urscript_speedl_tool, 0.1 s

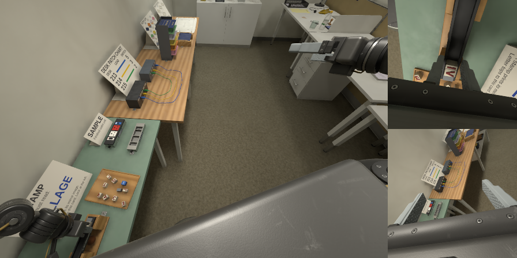R 314 205 419, -46 36 81, 87 37 33, 110. L -450 738 37, 0 100 0, -100 0 8, 34. Camera 845, 0 80 60, 100 0 0

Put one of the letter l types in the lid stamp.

speedl(in_tool([0.000, 0.000, 0.000, 0.00, 0.00, 0.00]), a=5) # right
rq_move(0) # right
speedl(in_tool([0.000, 0.000, -0.030, 0.00, 0.00, 0.00]), a=5) # left
rq_move(176) # left
